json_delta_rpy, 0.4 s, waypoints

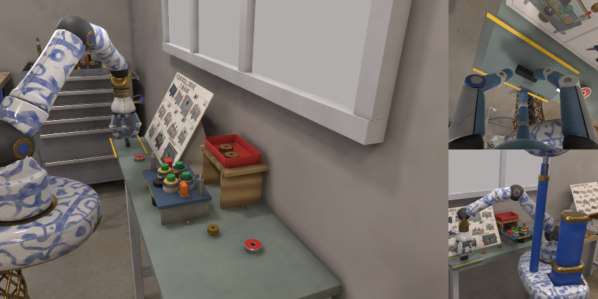R 171 528 50, 0 1 -100, 39 -92 -1, 42, tips 0 -29 146, 25 15 146, -25 14 146. Base. Camera 567 -746 502, -1 93 -37, 100 2 2

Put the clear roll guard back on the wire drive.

{"arm": {"position": {"x": 3.4, "y": -0.4, "z": -24.6}, "rotation": {"roll": 0.4, "pitch": -0.3, "yaw": -0.5}, "thumb": {"thumb_x": 0.0, "thumb_y": 1.0, "thumb_z": 0.0}, "index": {"index_x": 0.1, "index_y": 0.1, "index_z": -0.1}, "middle": {"middle_x": 1.0, "middle_y": -0.5, "middle_z": 0.0}}}
